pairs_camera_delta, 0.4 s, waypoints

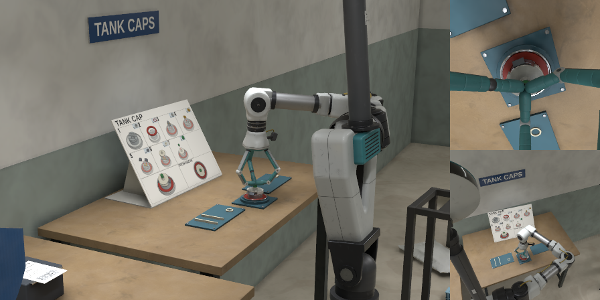R 96 134 2253, -1 97 26, 23 25 -94, 2, tips 0 -8 165, 6 4 164, -6 4 164. Base. Camera 731, 0 -97 -25

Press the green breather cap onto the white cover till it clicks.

position x=+1 y=+6 z=+1 rotation rx=-0.2 ry=+0.1 rz=-0.4 grip=-2 thumb thumb_x=+0 thumb_y=+9 thumb_z=-6 index index_x=-10 index_y=-7 index_z=-6 middle middle_x=+11 middle_y=-6 middle_z=-5 | base forward=+0 left=+0 turn_left=+0.0
